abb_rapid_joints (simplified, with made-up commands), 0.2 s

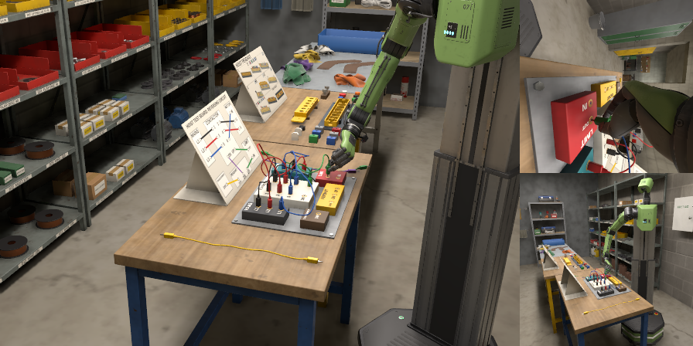R joints -52 36 76 36 -36, 142 -405 870, 63 -38 -67, 50 86 -1, 1, tips 16 36 124, 16 59 125, 7 45 62, -11 43 56. Torso joints 923. Base. Camera 1621 854 1676, -62 -68 -40, -74 67 1
MoveAbsJ [-51.8,36.0,75.7,36.2,-35.9], v10, fine, tool0;
g_MoveTo 1.0;
Set_thumb [15.8,36.1,124.2];
Set_index [15.7,58.8,125.3];
Set_middle [6.8,45.4,62.3];
Set_ring [-10.8,43.2,55.6];
Set_torso [923.5];
Set_base [0.0,0.0,0.0];

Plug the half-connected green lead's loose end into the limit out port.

MoveAbsJ [-51.0,35.4,74.3,36.6,-35.4], v30, fine, tool0;
g_MoveTo 0.0;
Set_thumb [18.4,54.1,118.2];
Set_index [18.7,40.3,118.3];
Set_middle [6.8,45.4,62.2];
Set_ring [-10.8,43.3,55.6];
